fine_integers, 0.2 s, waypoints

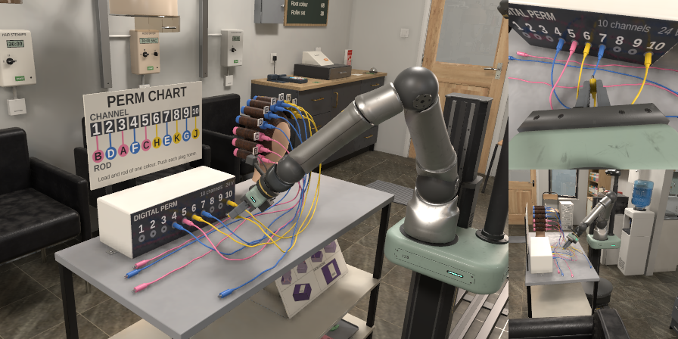R 432 -422 888, 22 -67 -71, -95 -31 0, 12. Base. Camera 1343 374 1429, -74 -59 -32, -64 77 4
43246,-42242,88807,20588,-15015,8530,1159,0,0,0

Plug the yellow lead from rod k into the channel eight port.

40191,-47755,86382,17706,-17542,7343,0,-57,1,0
